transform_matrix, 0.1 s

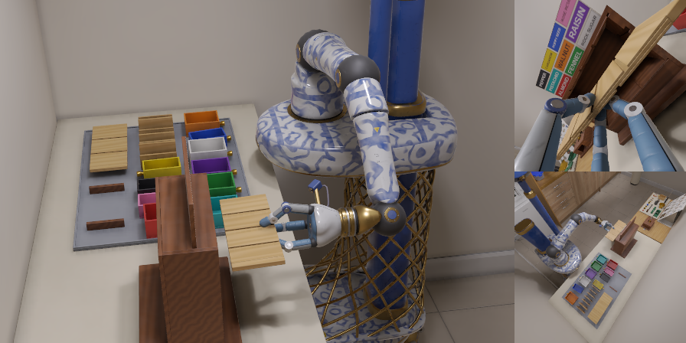R 275 585 978, 100 1 0, 0 -1 -100, 3, tips 0 -16 146, 4 4 145, -6 4 145. Base. Camera 430 1881 1871, -9 -86 -50, -99 12 -3
matrix: 0.012 0.002 1.000 0.275 -1.000 -0.008 0.012 0.585 0.008 -1.000 0.002 0.978; gripper: 0.003; thumb: 0.000 -0.016 0.146; index: 0.004 0.004 0.145; middle: -0.006 0.004 0.145
base: 0.000 0.000 0.000

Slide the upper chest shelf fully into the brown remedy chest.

matrix: 0.016 0.005 1.000 0.281 -1.000 -0.008 0.016 0.587 0.008 -1.000 0.005 0.979; gripper: 0.015; thumb: 0.000 0.005 0.134; index: -0.019 -0.012 0.125; middle: 0.016 -0.010 0.126
